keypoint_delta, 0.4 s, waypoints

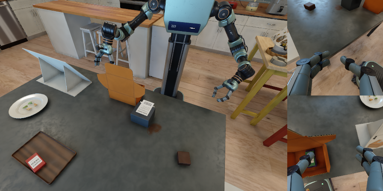R -253 489 779, -25 91 -33, -84 -4 54, 104, tips 0 -61 146, 12 60 147, -12 60 147. L 512 623 642, -63 70 -32, -44 1 90, 25, tips 0 21 145, 12 -20 147, -12 -20 147. Base. Camera 1469, 2 69 72, 100 -3 0

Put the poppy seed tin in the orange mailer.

R430463512503496490517514525t500500500i500501500m500500500 L500500500502500496498500504t500501500i500500500m500500500 B500500500
